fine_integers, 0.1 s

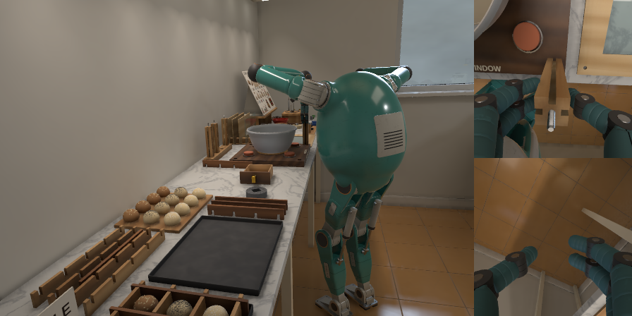R 444 -520 1003, 0 0 -100, 21 98 0, 34, tips 0 -26 145, 12 25 146, -12 25 146. L 306 43 1017, -3 2 -100, 70 -71 -3, 24, tips 0 20 145, 12 -21 146, -12 -20 146. Base. Camera -1191 1265 1327, 86 -45 -26, -47 -88 -6
44422,-52049,100321,3275,31193,-46,3414,0,-2608,14511,1151,2512,14636,-1151,2520,14649,30616,4298,101672,-28850,-11783,294,2368,0,2011,14485,1151,-2087,14582,-1152,-2047,14613,0,0,0

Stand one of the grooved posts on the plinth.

44422,-52050,100316,3277,31194,-46,3397,0,-2588,14500,1151,2534,14639,-1151,2572,14646,30617,4301,101636,-28844,-11783,294,2627,0,2211,14485,1151,-2287,14582,-1152,-2247,14613,-7,18,1
